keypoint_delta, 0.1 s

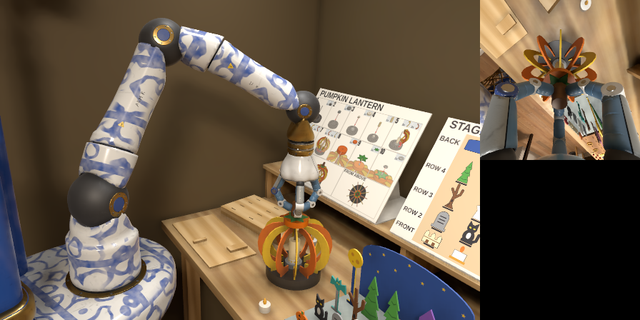R 138 443 905, 0 100 0, 84 0 -54, 21, tips 0 -19 132, 16 9 132, -17 8 132. Base. Camera 616, 0 33 95, 100 -1 0

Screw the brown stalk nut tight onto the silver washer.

R501501500521499500478499499t500505497i492496496m508497495 B500500500
